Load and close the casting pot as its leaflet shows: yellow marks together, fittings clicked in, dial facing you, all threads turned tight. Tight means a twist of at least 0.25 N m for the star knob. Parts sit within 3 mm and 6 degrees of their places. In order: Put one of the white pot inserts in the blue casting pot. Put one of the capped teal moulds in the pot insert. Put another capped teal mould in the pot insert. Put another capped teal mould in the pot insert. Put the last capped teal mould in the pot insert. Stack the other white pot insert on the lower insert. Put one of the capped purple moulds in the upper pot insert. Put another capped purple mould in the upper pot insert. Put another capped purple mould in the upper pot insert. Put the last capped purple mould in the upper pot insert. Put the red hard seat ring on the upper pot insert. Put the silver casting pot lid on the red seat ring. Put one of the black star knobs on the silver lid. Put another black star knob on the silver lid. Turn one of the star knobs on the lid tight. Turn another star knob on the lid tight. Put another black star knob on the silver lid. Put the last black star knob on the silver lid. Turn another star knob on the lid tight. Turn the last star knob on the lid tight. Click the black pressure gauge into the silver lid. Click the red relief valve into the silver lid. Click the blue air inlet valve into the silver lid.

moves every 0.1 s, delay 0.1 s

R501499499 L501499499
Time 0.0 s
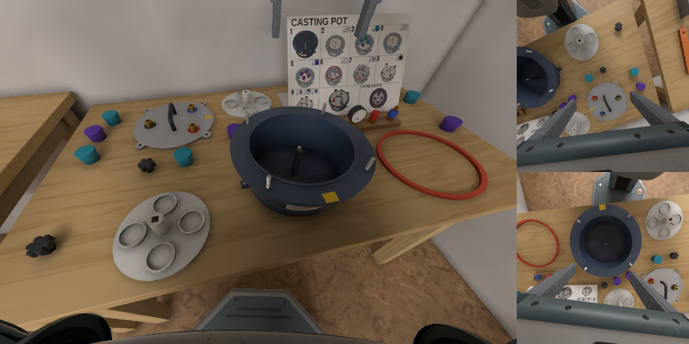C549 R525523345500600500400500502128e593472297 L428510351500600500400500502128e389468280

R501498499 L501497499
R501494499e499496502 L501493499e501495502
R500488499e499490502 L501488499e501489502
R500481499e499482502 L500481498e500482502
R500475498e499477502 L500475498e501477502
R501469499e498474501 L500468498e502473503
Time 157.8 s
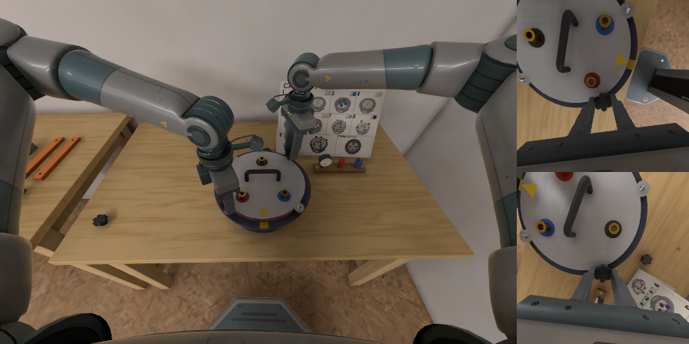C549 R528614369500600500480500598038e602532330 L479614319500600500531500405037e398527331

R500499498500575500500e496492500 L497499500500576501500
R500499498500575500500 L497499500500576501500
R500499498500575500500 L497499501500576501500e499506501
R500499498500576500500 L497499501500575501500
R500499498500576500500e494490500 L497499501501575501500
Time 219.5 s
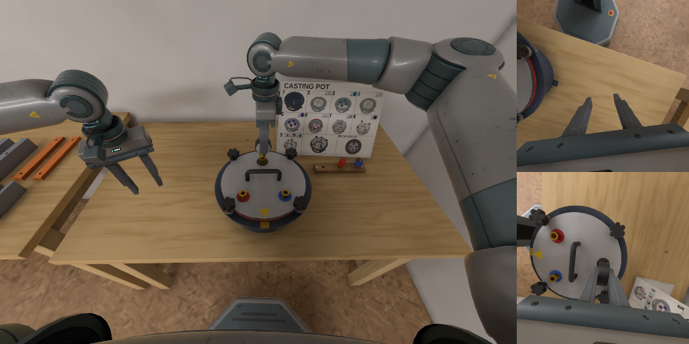C549 R505604364500600499497501600021e585536336 L423609330501600500411501454052e348542289

hold
hold
hold
R501503499
R501507499
R502510499
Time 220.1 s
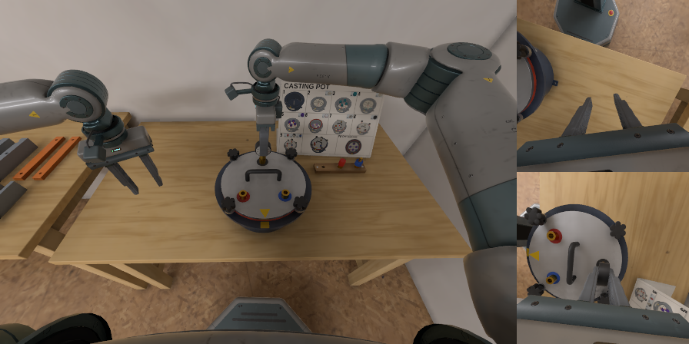C549 R505606364500600500497500600021e586537336 L423609330501600500411501454052e348542289

R502510499e497502501
R502510499e498504501
hold
R502510499
hold
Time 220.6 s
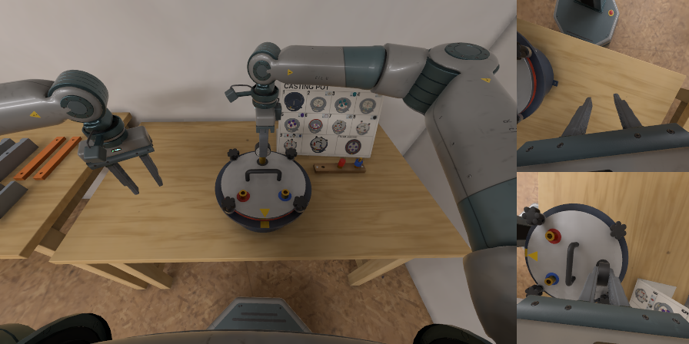C549 R504608364500600500497500600021e585537337 L423609330501600500411501454052e348542290

hold
hold
R502503499
R502498499
R502496499
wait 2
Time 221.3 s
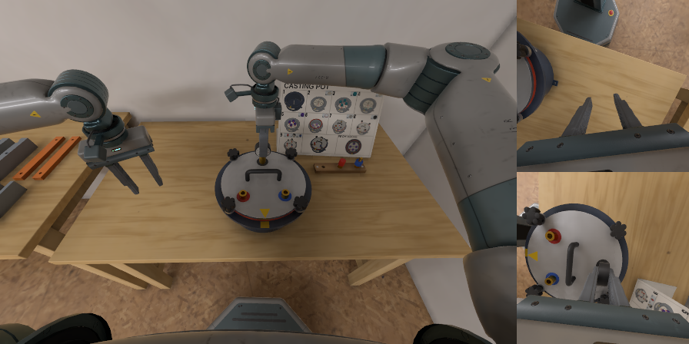C549 R504607364500600500497500600021e585537336 L423609330501600500411500454052e348542289

hold
R502496499500501500517
hold
R502497499
hold
hold
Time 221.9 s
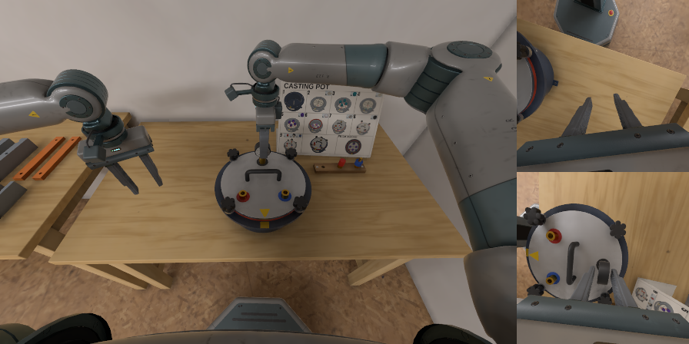C549 R505607364500600500498500600038e585536336 L423608330501600500411500454052e348542289

hold
hold
R501480499
R503462499
R513445502501498500500
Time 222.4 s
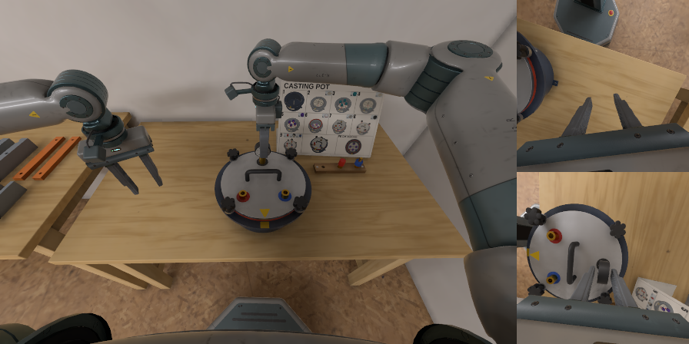C549 R505605364500600499498501600038e585536336 L423609330501600500411500454052e348542289

R528446505500497500503
R549467510500496500500
R566495514500495500505
R575519517500494500500
R578531518500494500500e556523481
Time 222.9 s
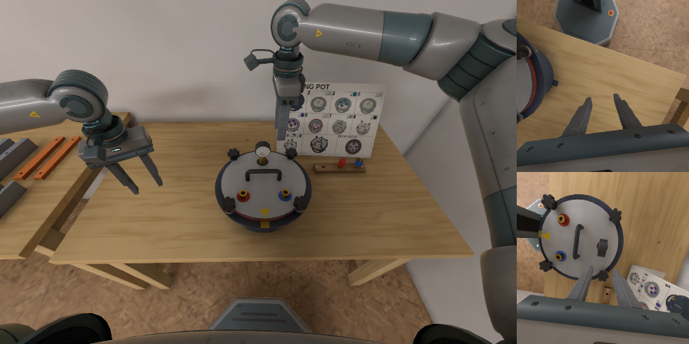C549 R520591368500600500493500600046e595529332 L423609330501600500411501454052e348542289

R578535518500494500500e553523479
R577537517500494500500
R577537517500494499500
R578537517500494499500
R578537517500494499500
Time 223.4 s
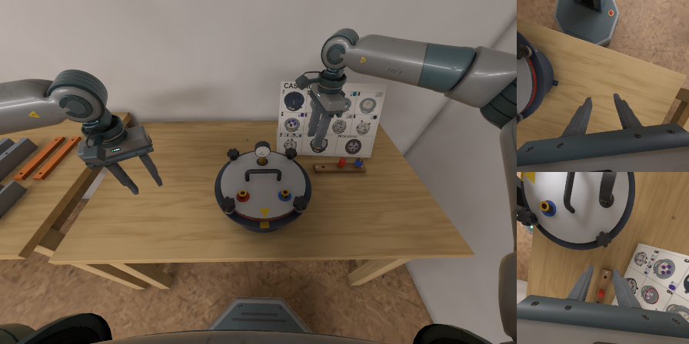C549 R550605375500600500485500599046e616538324 L423608330501600500411501454052e348542289

R578538517500495500500
R575541516501495500500
R569544515501496500500
R553545512501497499500e515521488
R535541508e506518495
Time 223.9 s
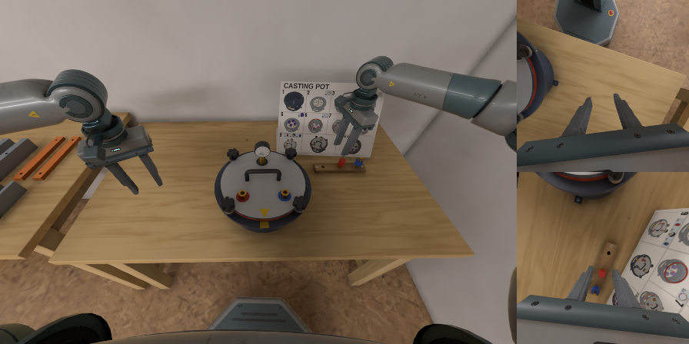C549 R580622382499600500478500597046e630548315 L422608330501600500411501454052e348542289

R518529504
hold
hold
hold
hold
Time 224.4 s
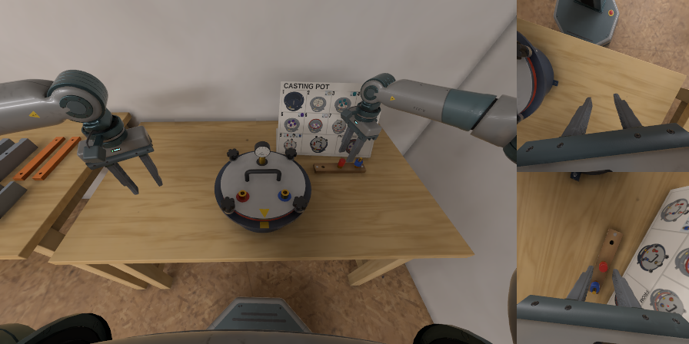C549 R586631384500600500477500597046e632553313 L423609330500600500411500454052e348542289

hold
hold
R499498499 L500499499
hold
hold
R499499499
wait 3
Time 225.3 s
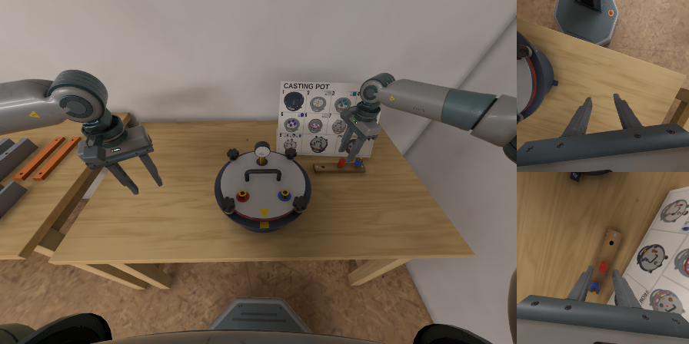C549 R586631384500600500477500597046e632553313 L422609330500600500411500454052e348542289

R501512500
R501525500
R501534500
R501533499
R501523499
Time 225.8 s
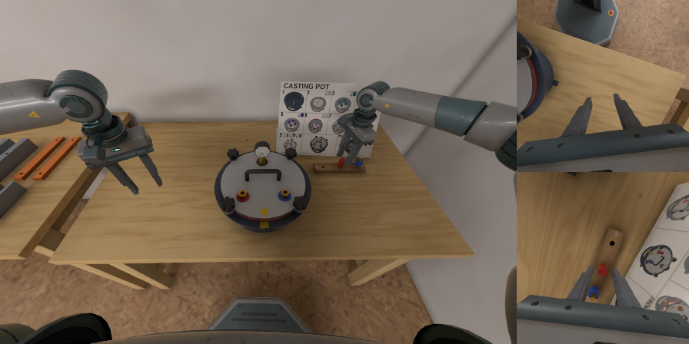C549 R586638384500600500477500597046e631556313 L422609330500600500411500454052e348542289

hold
hold
R500500499500499500460
R500499499500499500460
R500499499500500500466
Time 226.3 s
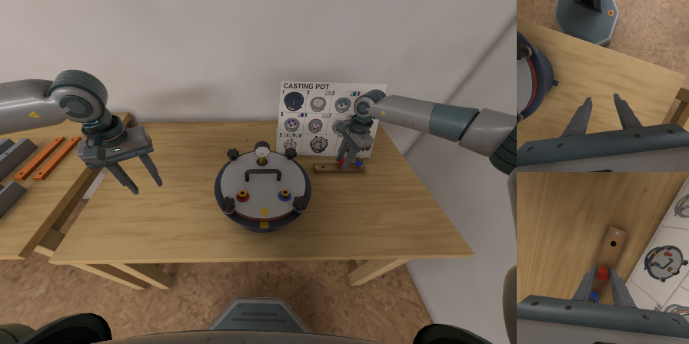C549 R586643384500600500476500597023e631559313 L422608330500600500411500454052e348542289

hold
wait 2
R500489499
R499478498
R491465494
R481457488
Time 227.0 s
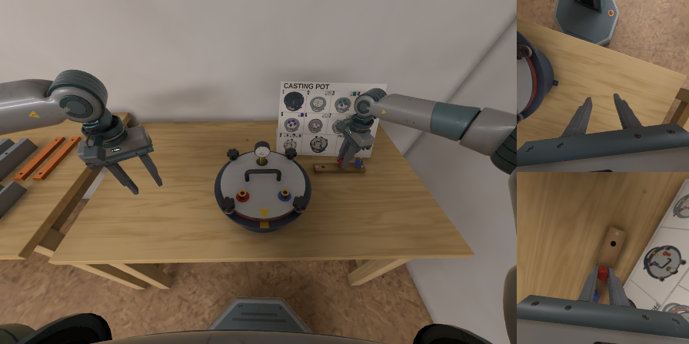C549 R586641384500600500477500597023e631558313 L422609330500600500411500454052e348542289

R465452479
R453449473e493474506
R443450467e489473509
R439451464e483472513
R437453462
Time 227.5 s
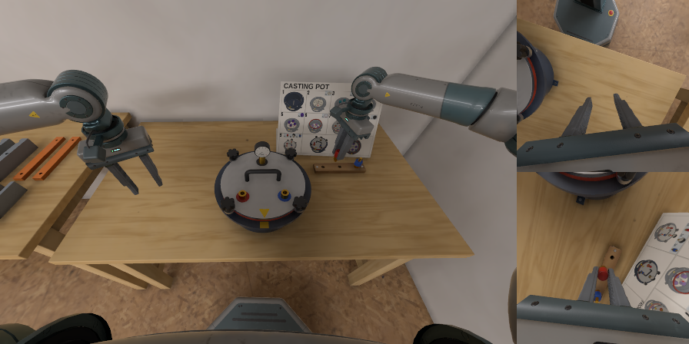C549 R573623377501600501477499597023e631549314 L422609330500600500411500454052e348542289

R437453462
R436453462
R436453462
R435455461
R435457461e459470520
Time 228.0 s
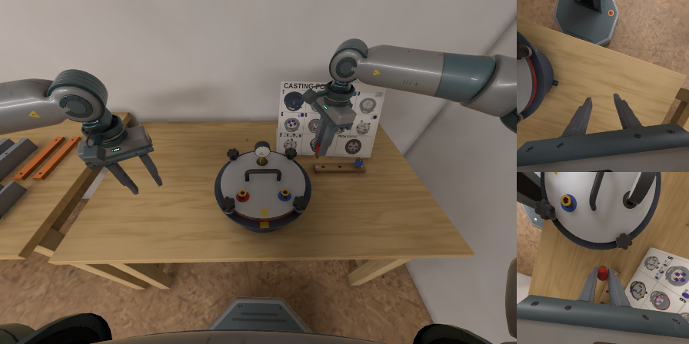C549 R547604362501600501477500597023e621538320 L422608330500600500411500454052e348542289

R433462460e454470520
R431466459
R429476458
R428485456
R427497456
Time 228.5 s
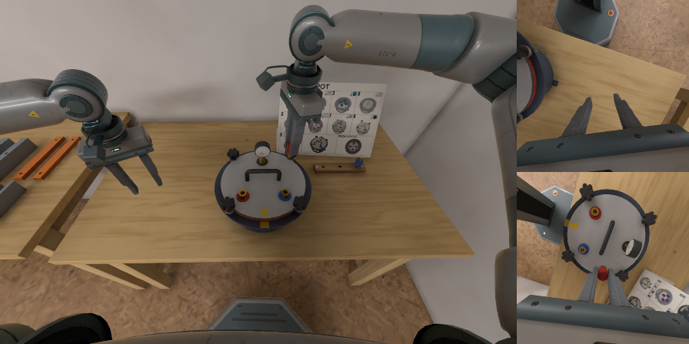C549 R521589347501600500477500597023e603526328 L423608330500600500411500454052e348542289

R429507457e434494518
R437522461e439504516
R448533468e448514514
R467537479e466521511
R483533488e481519507
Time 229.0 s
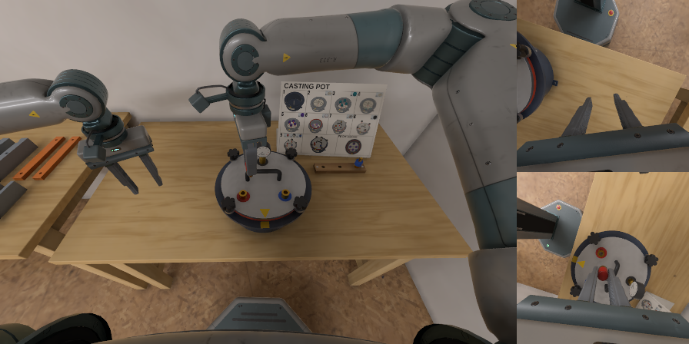C549 R494593331501600500477500597023e578524336 L423609330501600500411501454052e348542289

R495524495
R500517497
hold
R500504499
hold
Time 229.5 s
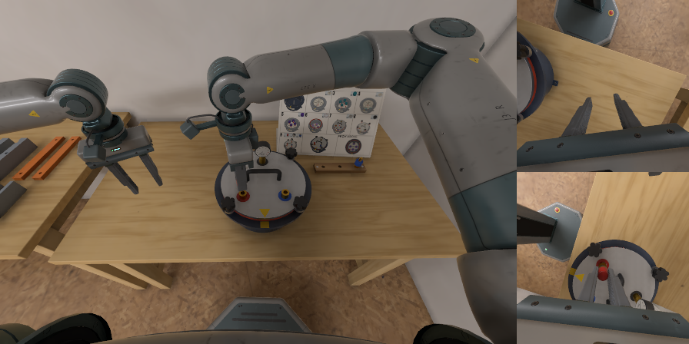C549 R489604328500600500477500597023e573529337 L423608330500600500411500454052e348541289

hold
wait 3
R502499499
hold
hold
R503504498
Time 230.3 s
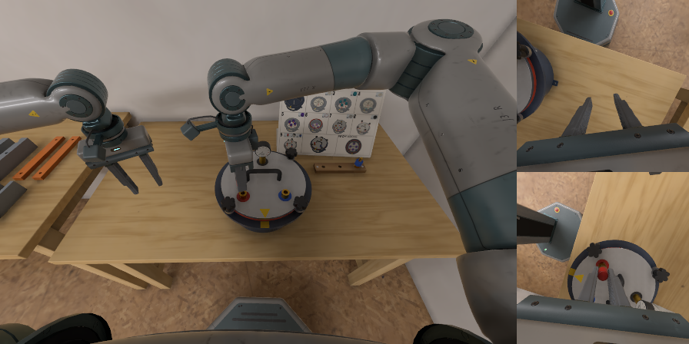C549 R489604328500600500477500597023e573530337 L423608330501600500411500454052e348541289

R504509498
R504513498
R503513499
R502509499
hold
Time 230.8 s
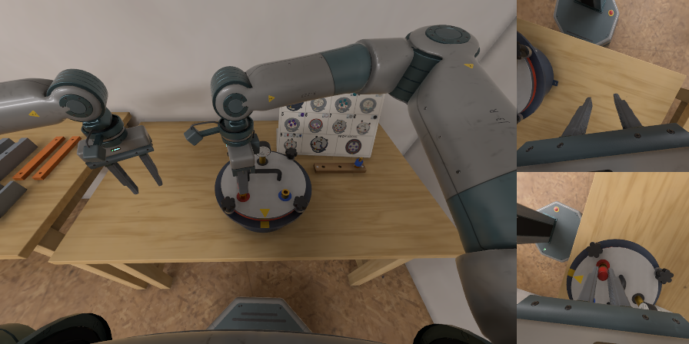C549 R490607328500600500477500597023e574532338 L423608330501600500411501454052e348541289

hold
hold
R502506499
R502509499
R502513499
R502515499
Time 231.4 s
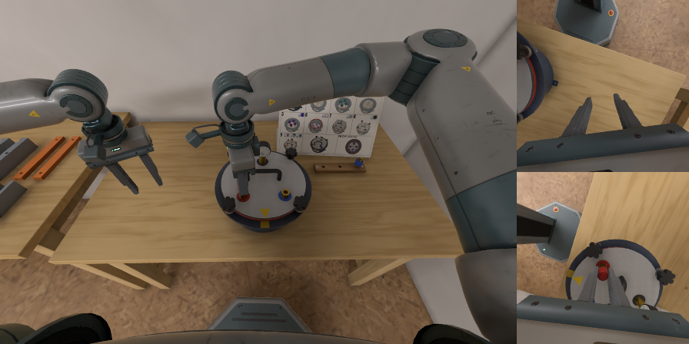C549 R490609328500600500477500597023e574533338 L423608330501600500411501454052e348542289

R502515499
hold
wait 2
R503504499
R503499499
R503498499
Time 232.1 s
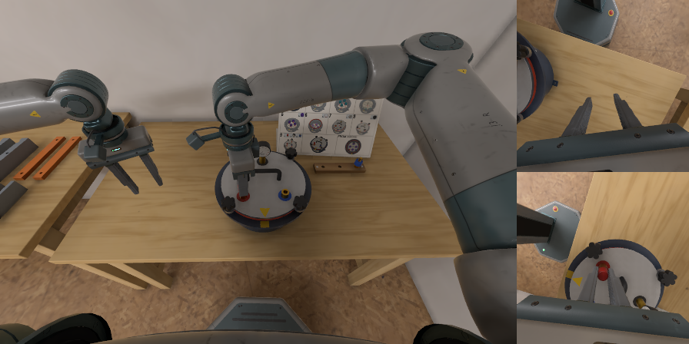C549 R489610329500600500477500597023e573534339 L423608330501600500411501454052e348542290

hold
hold
hold
R502497499
hold
R502498499500500500517
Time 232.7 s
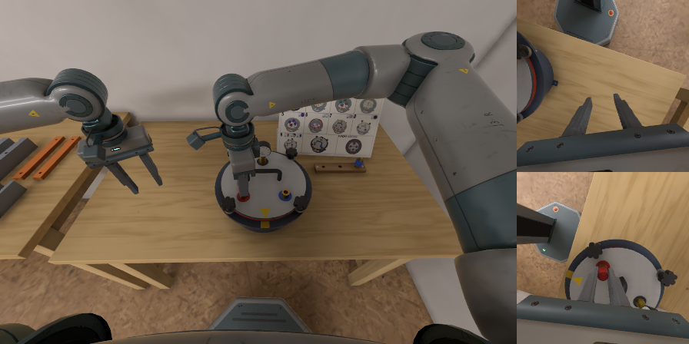C549 R490610328500600500477500597023e574534338 L423608330501600500411501454052e348541289

hold
hold
hold
R501499499
hold
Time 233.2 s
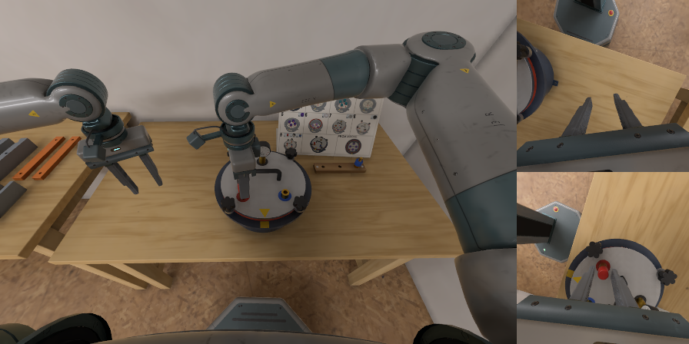C549 R490609328500600500477500597040e574534338 L423608330501600500411500454052e348541289

hold
R501481499
R504465500
R516453507500503500500
R532455514500506500500
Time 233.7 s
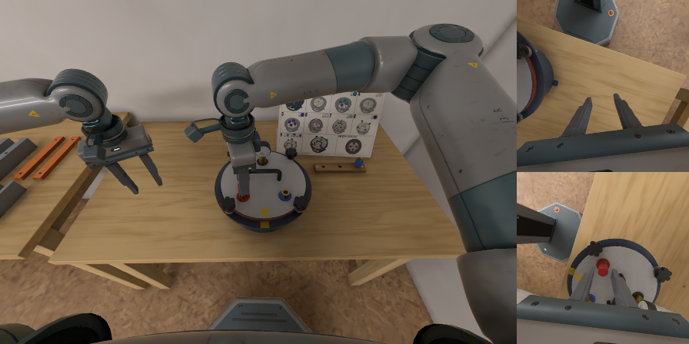C549 R490603328500600500477500597040e574531337 L423608330501600500411500454052e348541289

R551469523500508500500
R565485530500509500508e562497484
R573499534500510500500e567505481
R576506535500510499500
R576511535500510499500
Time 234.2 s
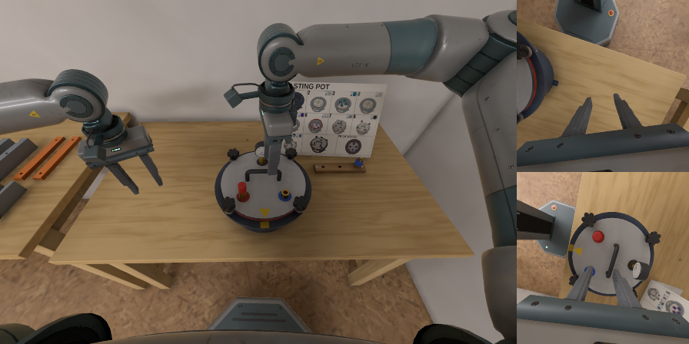C549 R512595339499600500488500599048e594526332 L423609330501600500411501454052e348542289

R575513535500510499500
R574517535500510500500
R574519534500510500500
R575521534501510499500e546519473
R574521534501510499500e540517474
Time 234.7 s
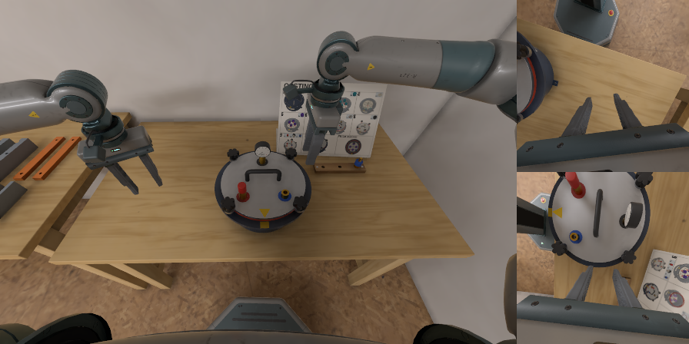C549 R541601353499600499502501600048e618533322 L423609330501600500411501454052e348542289

R574521535501510499500e535515475
R574521535500510500500e530514477
R574521535501510500500e526514479
R574522534501510500500
R573522534501510499500
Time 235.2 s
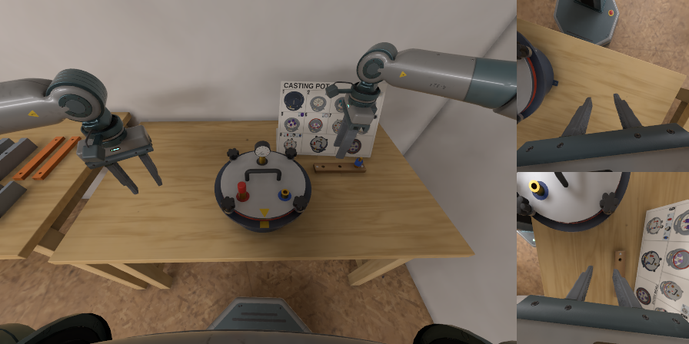C549 R570609368499600499516501599048e633539312 L422608330501600500411501454052e348541289

R573523534501510499500
R570527533501508499500
R565532531501507499500
R550535524
R533534515
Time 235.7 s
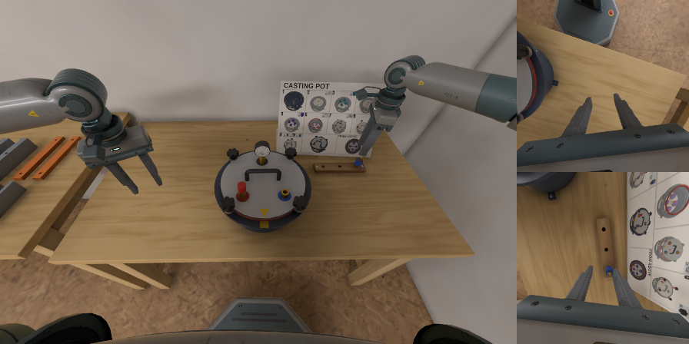C549 R598620381499600499527501596048e638546306 L422608330500600500411500454052e348541289

R516525507
hold
hold
hold
hold
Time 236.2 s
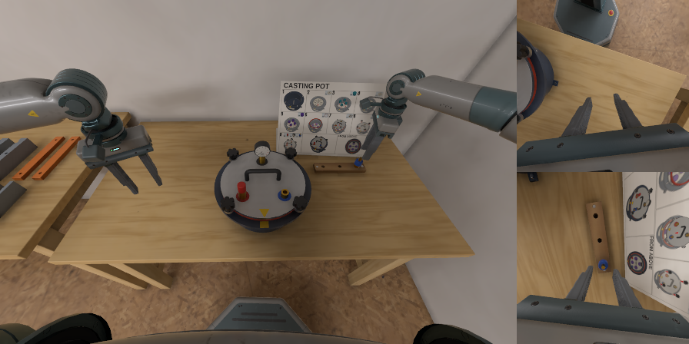C549 R604628384500600500528500596048e639550306 L422608330500600500411500454052e348541289

hold
hold
R498499500
hold
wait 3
R500509499
